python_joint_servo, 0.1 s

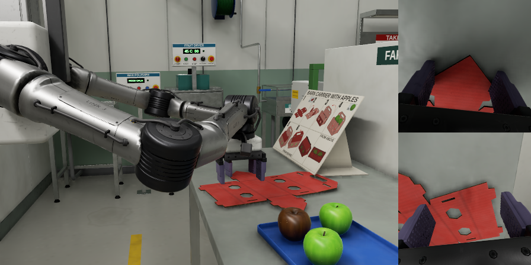R joints 64 33 -67 94 69 -99 -34, 552 -165 937, 1 0 -100, -100 1 -1, 94. L joints 70 17 -81 61 72 -84 -38, 642 114 863, 0 0 -100, 99 15 0, 79. Torso joints 345. Base. Camera 286 -982 1209, 19 97 -18, 98 -19 -2
right.servo_j([1.116, 0.574, -1.165, 1.642, 1.196, -1.730, -0.602])
right.gripper.move(0.094)
left.servo_j([1.223, 0.294, -1.408, 1.058, 1.252, -1.458, -0.669])
left.gripper.move(0.079)
torso.move(0.345)
base.move(0.000, 0.000, 0.000)

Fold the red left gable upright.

left.gripper.move(0.075)
